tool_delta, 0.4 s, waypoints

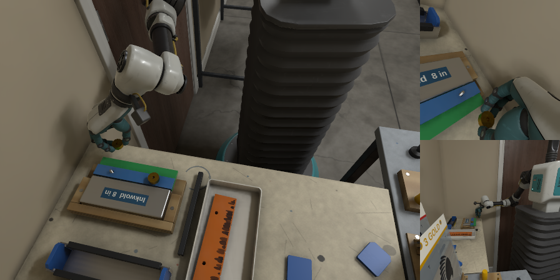R -241 538 366, 0 100 0, -95 0 -30, 18, tips 15 28 124, 25 61 125, 6 61 125, -9 41 57, -21 39 52. Base. Camera 610, -2 82 57, 100 2 0

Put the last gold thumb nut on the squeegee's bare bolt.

R514507500501500456485t501518495i497491497m500491496r499501499l500501500 B500500500
